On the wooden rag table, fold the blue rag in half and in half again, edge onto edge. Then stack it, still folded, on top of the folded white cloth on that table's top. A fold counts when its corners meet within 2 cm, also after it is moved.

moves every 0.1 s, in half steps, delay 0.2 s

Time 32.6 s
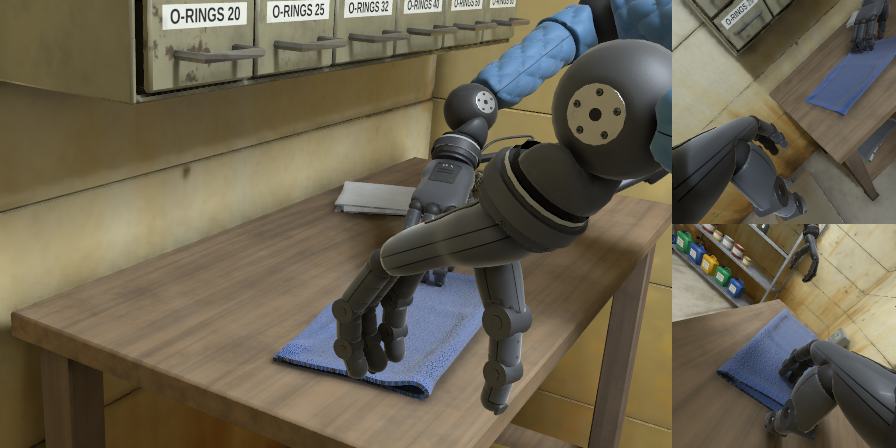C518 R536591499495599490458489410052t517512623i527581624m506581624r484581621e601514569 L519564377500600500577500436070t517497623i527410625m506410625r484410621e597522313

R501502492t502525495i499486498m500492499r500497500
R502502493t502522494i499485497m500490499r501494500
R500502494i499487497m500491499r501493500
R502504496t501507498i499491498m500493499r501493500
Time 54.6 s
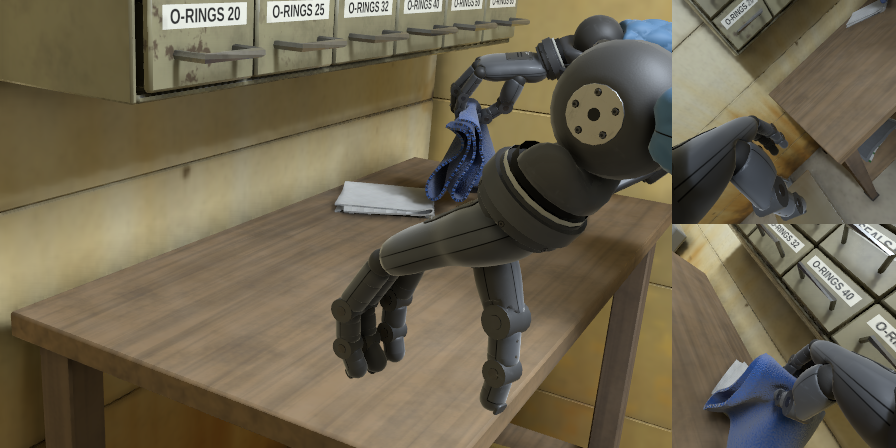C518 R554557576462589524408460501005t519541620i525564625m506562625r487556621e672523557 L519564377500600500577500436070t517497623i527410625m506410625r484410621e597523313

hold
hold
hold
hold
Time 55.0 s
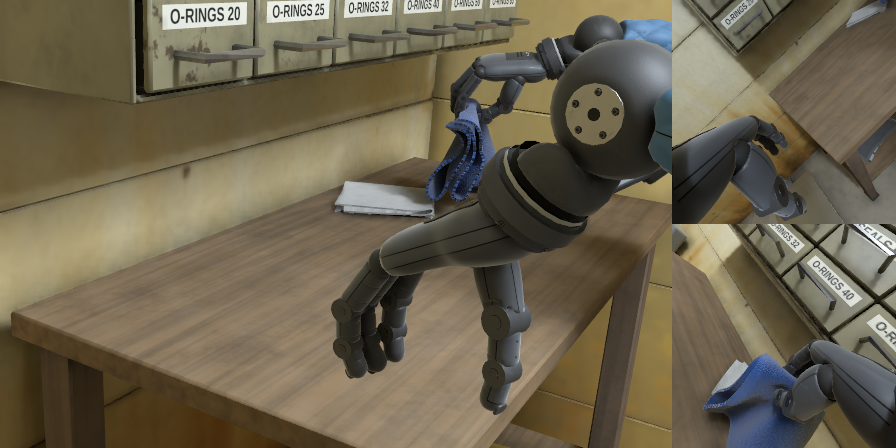C518 R554557576462589524408460501005t519541620i525564625m506562625r487556621e672523557 L519564377500600500577500436070t517497623i527410625m506410625r484410621e597523313

R508500493498496494500
R509504489495492488500
R508508488495492486500
R502512487497492487500
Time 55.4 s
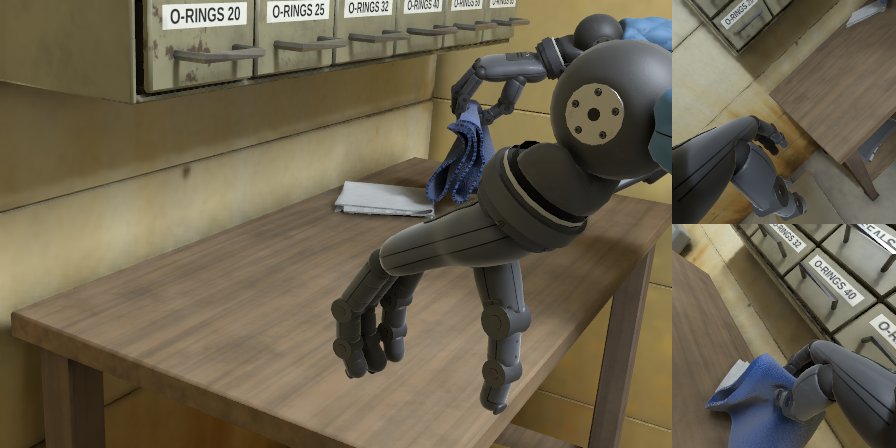C518 R555558576464591522407463500005t519541620i525564625m506562625r487556621e672522558 L519564377500600500577500436070t517497623i527410625m506410625r484410621e597523313

R486512491500496497500
R473508494505502509500
R469504498507504517500
R472500501509504519500
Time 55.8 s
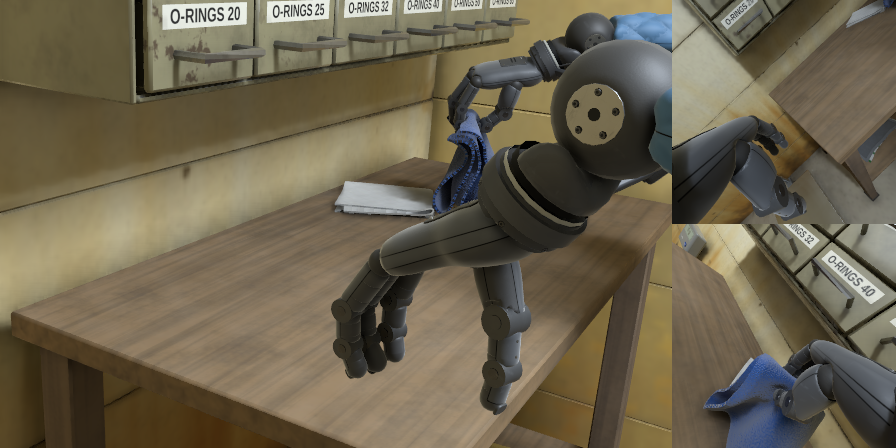C518 R553561574468593520405468497005t520541620i525564625m506562624r487556621e669517560 L519564377500600500577500436070t517497623i527410625m506410625r484410621e597523313

R473500503509504522500
R474504501509504522500
R470508505506506522500
R461512507503504521500
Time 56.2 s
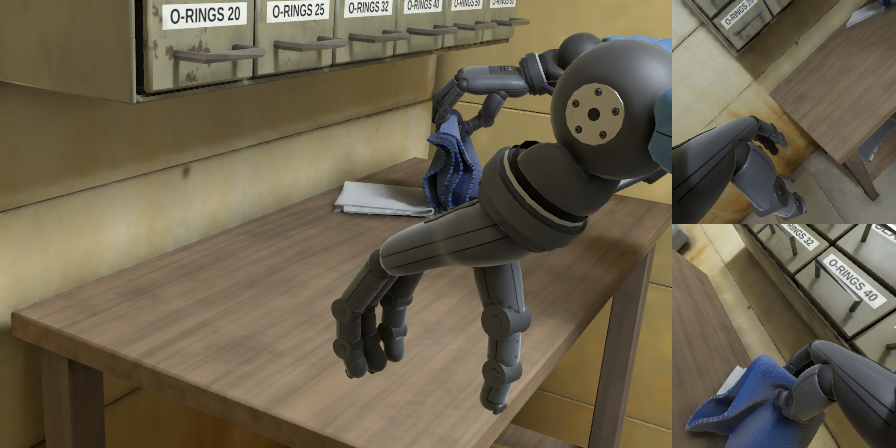C518 R546562574456586526411455498005t519541620i525564625m506562625r487556621e667529560 L519564377500600500577500436070t517497623i527410625m506410625r484410621e597523313

R454518511495504515500
R451522511488502505500
R455520510486502493500e445504525
R463518509484502485500e441482530
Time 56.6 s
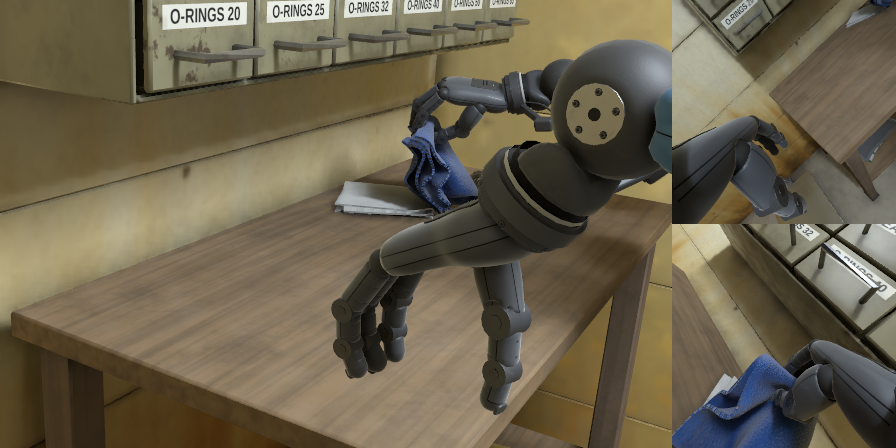C518 R536566576446580527417444501005t518542620i525563625m506562625r487556621e661544559 L519564377500600500577500436070t517497623i527410625m506410625r484410621e597523313

R470516508483502480500
R474516507486502481500
R474518507488502484500t502519492i499483494m500491497
R473522508490502485500
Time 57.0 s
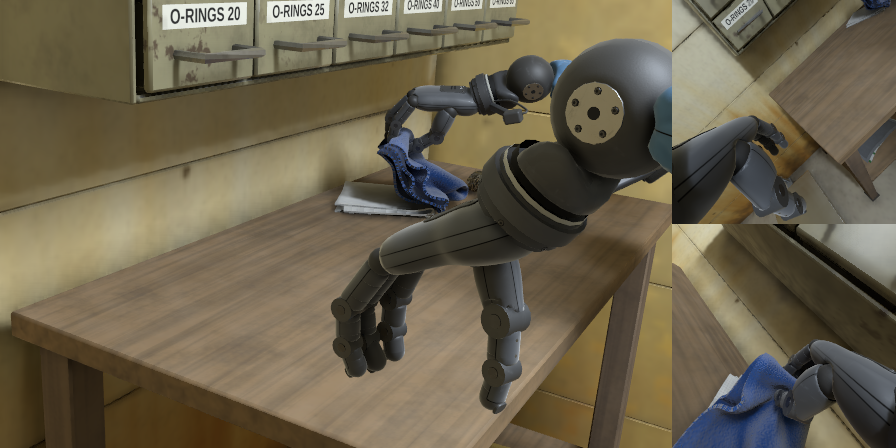C518 R528571578457588517411455509005t518541620i525563625m506562624r487556621e650541565 L519564377500600500577500436070t517497623i527410625m506410625r484410621e597523313

R468528509487502482500
R465532509486502481500i499482493m500491496r500499500
R467534508489502488500t502520491i499482494e443484511
R474532507493502498500e459498504
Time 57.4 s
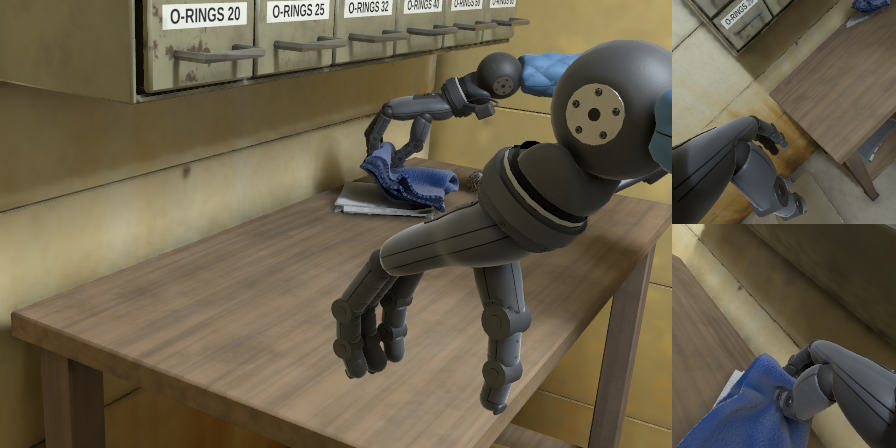C518 R523577580467594510407466513005t518540621i525562625m506562625r487556621e638534570 L519564377500600500577500436070t517497623i527410625m506410625r484410621e597523313

R487518503t502521491e477502501
R498504501m500491497r500499500
hold
hold
